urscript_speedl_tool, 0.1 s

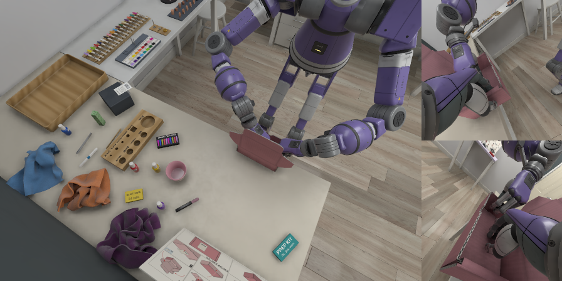R 190 902 453, -6 98 -18, 79 -6 -60, 15, tips 17 35 123, 23 63 125, 7 68 125, -10 40 66. L 300 885 415, 2 100 -1, 86 -2 -51, 4, tips 16 -40 122, 23 -59 124, 7 -60 124, -10 -44 55. Base. Camera 1700, -2 88 48, 100 2 0

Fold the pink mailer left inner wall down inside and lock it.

speedl(in_tool([0.000, 0.000, 0.000, 0.00, 0.00, 0.00]), a=5) # right
rq_move(182) # right
set_thumb([-0.001, -0.022, 0.002]) # right
set_index([0.004, 0.010, -0.003]) # right
set_middle([0.000, 0.000, 0.000]) # right
set_ring([0.000, 0.000, 0.000]) # right
speedl(in_tool([-0.003, -0.006, 0.023, 0.00, 0.00, 0.00]), a=5) # left
rq_move(255) # left
set_thumb([0.000, 0.000, 0.000]) # left
set_index([0.000, 0.000, 0.000]) # left
set_middle([0.000, -0.019, 0.007]) # left
set_ring([0.000, 0.000, 0.000]) # left
set_base([0.000, 0.000, 0.00])
